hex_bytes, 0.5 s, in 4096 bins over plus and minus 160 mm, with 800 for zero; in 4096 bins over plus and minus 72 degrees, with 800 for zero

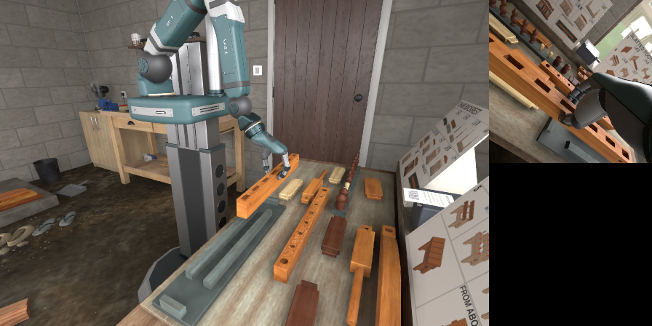R 90 296 705, 0 100 1, 87 0 -50, 24, tips 15 27 124, 21 66 125, 4 66 125. Base. Camera 1199, -1 34 94, 100 2 0

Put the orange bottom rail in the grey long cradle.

800800800800800800E80800800800800800800800800800F1C803806
